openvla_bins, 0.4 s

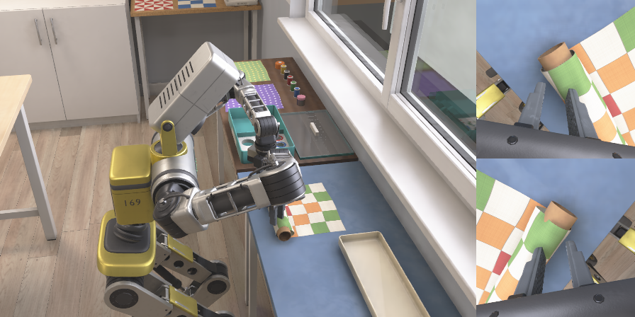R 116 178 1535, 1 84 55, -61 44 -66, 28. L 89 76 1691, 2 84 54, 80 32 -51, 28. Base. Camera 1045, -1 -84 -55

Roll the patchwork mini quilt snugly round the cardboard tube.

161 126 131 128 128 128 65 161 125 132 128 128 128 64 128 128 128
